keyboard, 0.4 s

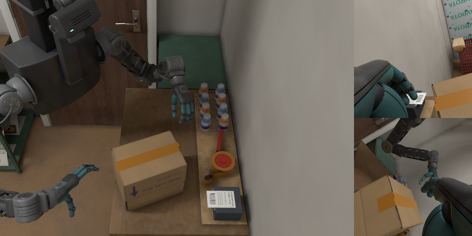R -268 1111 606, 56 82 13, 32 -35 88, 96, tips 15 -36 106, 21 129 107, 4 130 108, -13 131 104. L 57 1111 961, -9 89 -44, -54 33 78, 43, tips 15 -17 124, 21 -76 125, 4 -76 125, -12 -77 121. Base. Camera 1398, 3 76 65, 100 -5 0

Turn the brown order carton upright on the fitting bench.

B 36 32 -3.6
